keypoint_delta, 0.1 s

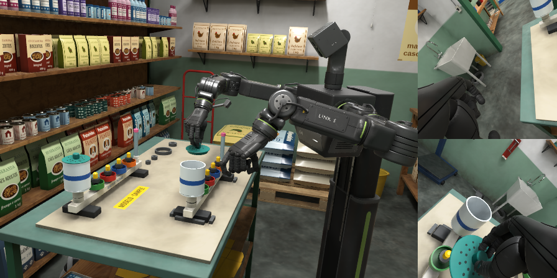R -20 360 1201, 0 100 1, -44 1 -90, 12, tips 13 26 105, 20 52 105, 5 51 105, -9 36 47, -18 35 43. L 92 334 843, 0 100 1, 91 -1 41, 28, tips 13 -11 90, 13 -68 92, 5 -37 62, -9 -34 55, -18 -33 50. Base. Camera 598, 1 28 96, 100 -5 0

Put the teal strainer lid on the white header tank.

R495474431493500489504499511t502514496i499492497m500494498r500499500l500499501 L500500500504500502496500498t499500500i500500500m500500500r500500500l500500499 B500500500
